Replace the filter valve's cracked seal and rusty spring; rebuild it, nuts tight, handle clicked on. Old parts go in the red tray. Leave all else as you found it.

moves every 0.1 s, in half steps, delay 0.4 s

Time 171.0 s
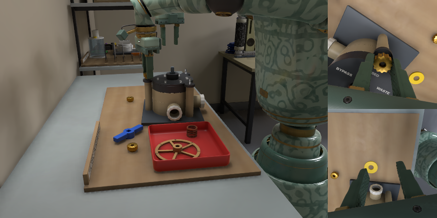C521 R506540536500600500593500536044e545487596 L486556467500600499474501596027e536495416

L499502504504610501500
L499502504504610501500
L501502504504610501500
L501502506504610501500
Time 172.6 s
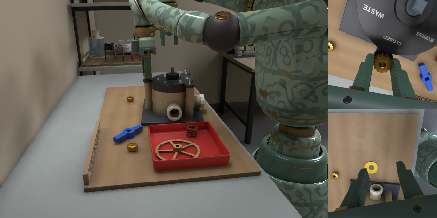C521 R506540536500600500593500536044e545488597 L485556467500600499502499400027e536517418

L504500501502604502500
L504500499502566500500
hold
hold
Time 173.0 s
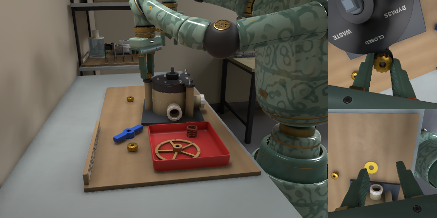C521 R506540536500600500593500536044e545488597 L485556467500600499435499424027e537521420

hold
L504500499500500500511
hold
hold
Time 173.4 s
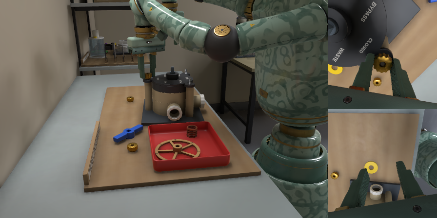C521 R506540536500600500593500536044e545488597 L486556468500600500411499454027e537524421

hold
L500498500500476498500
L500498500500432498500
L502498500500402498500
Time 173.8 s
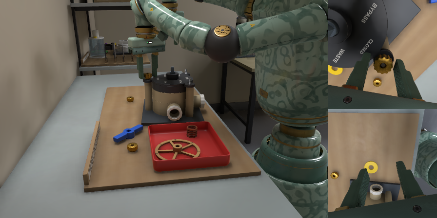C521 R506540536500600500593500536044e545488596 L486557467499600499411499454038e537524421

L502498500500394500500
L500498500500392498500
L500498500500392498500
L502500500498392498500
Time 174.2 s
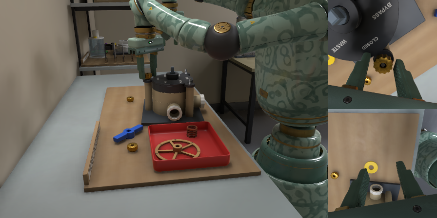C521 R506540536500600500593500536044e545488596 L486557468500600500431500427038e537522420

L502498500498392498500
L502498500500392498500
L502498500500392498500
L500498500500392498500
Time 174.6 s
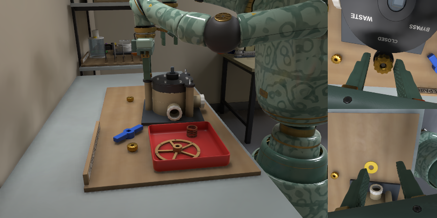C521 R506540536500600500593500536044e545488597 L486557467500600500506500400038e536517418

L500498500498390498500
L502498500498390498500
L502498500500392498500
L502498500500392498500
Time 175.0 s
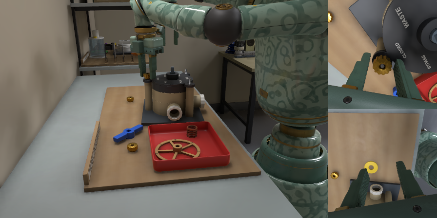C521 R506540536500600500593500536044e545488597 L486557467500600500577500436038e535512416

L500498500500392498500
L500498500498392498500
L502500500498392498500
L502498502500392498500
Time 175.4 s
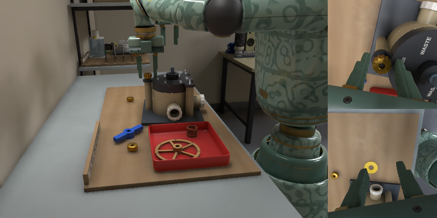C521 R506540536500600500593500536044e545488597 L486557467500600500597500524038e535506414

L502498500500392498500
L502498500500392498500
L502498500498392500500
L502498500498392498500
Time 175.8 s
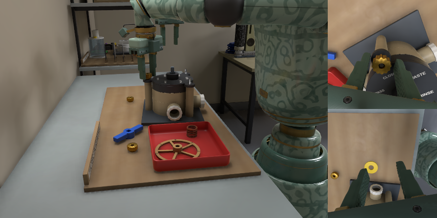C521 R506540536500600500593500536044e545488597 L486556467500600500548500588038e535500415

L500498500500392498500
L500498500500392498500
L502500500500392498500
L502500500498392498500
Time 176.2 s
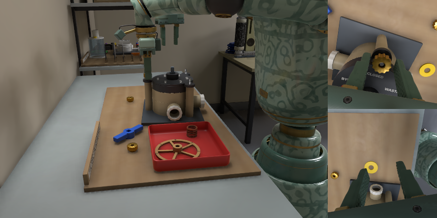C521 R506540536500600500593500536044e545488596 L486556467500600500479500598038e536496415

L502498500498392498500
L500498500500416500500
L500498500500460500500
L502498500500490500500
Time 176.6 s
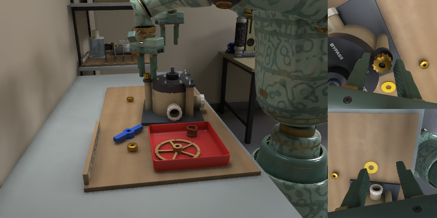C521 R506540536500600500593500536044e545488596 L486557467500600500409500542038e537490418

hold
hold
hold
L500500500500500500462
